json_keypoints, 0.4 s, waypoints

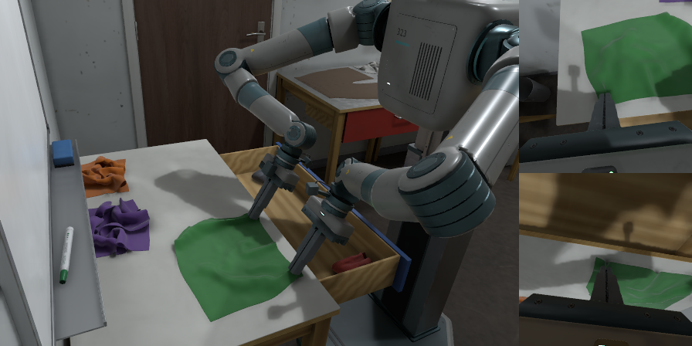R 486 -119 804, 49 0 -87, 0 100 0, 2. L 487 117 804, 49 0 -87, -1 -100 0, 2. Base. Camera 911 714 1469, -40 -77 -49, -90 44 5
{"right": {"points": [426.7, -119.0, 908.8, 485.8, -130.4, 804.4, 485.8, -108.2, 804.4]}, "left": {"points": [427.2, 117.4, 908.3, 486.5, 106.1, 804.0, 486.6, 127.8, 804.0]}, "base": [0.0, 0.0, 0.000]}

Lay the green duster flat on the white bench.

{"right": {"points": [422.1, -118.9, 903.5, 481.3, -129.6, 799.2, 481.3, -108.8, 799.1]}, "left": {"points": [423.1, 118.4, 902.8, 482.5, 108.0, 798.6, 482.7, 128.0, 798.6]}, "base": [-0.4, -0.4, 0.000]}
